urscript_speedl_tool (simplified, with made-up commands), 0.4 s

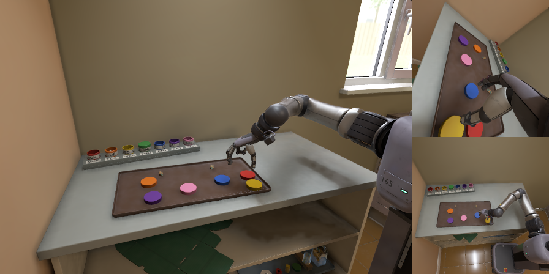R 122 356 702, 0 100 0, -92 1 40, 67, tips 13 -1 105, 20 79 106, 5 79 105, -8 33 55. Base. Camera 461, 0 35 94, 100 0 0

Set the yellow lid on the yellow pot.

speedl(in_tool([-0.001, -0.001, 0.000, 0.00, 0.00, 0.00]), a=5)
rq_move(45)
set_thumb([0.000, 0.000, 0.000])
set_index([0.000, 0.000, 0.000])
set_middle([0.000, 0.000, 0.000])
set_ring([0.000, 0.000, 0.000])
set_base([-0.139, -0.017, -0.003])
